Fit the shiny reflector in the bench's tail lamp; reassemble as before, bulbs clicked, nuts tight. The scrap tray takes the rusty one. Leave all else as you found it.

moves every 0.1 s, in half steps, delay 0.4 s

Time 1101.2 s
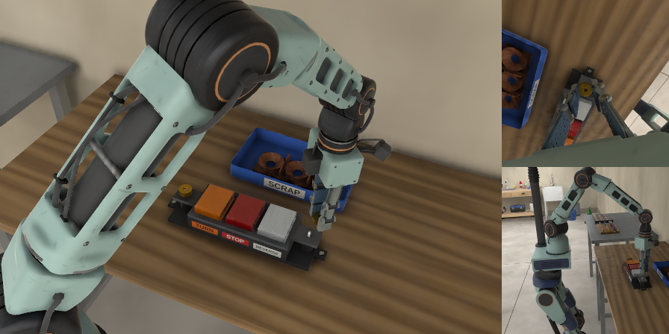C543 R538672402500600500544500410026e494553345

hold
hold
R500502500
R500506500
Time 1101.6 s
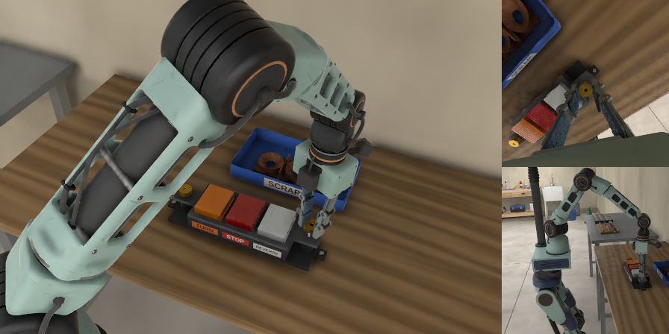C543 R537676402500600500566500425026e497555344

R499514502
R499518502
R500518500
R501516498
R500510500
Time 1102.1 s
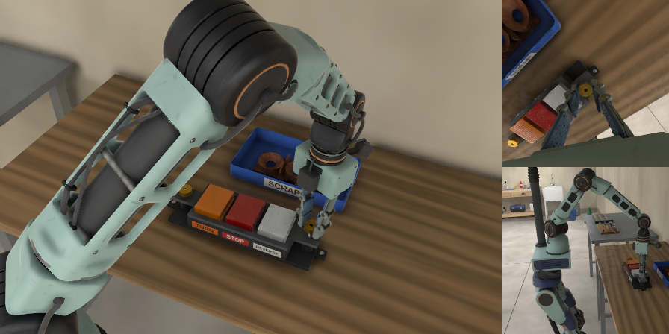C543 R537677402500600500566500425026e498555344

hold
hold
R501506498500548500500
R501506498500598500500
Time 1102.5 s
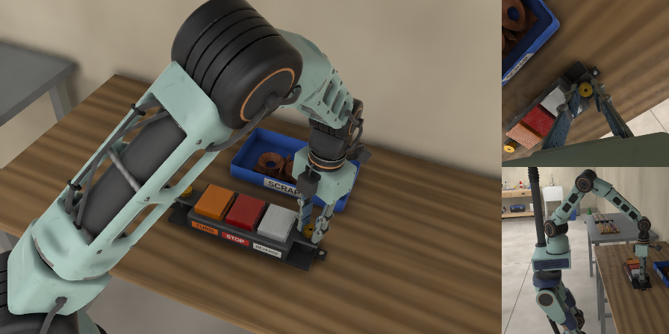C543 R537680402500600500566500425026e499556345

R499506498498618501500
R498506499498622501500
R498506499498622501500
R498506499498620501500
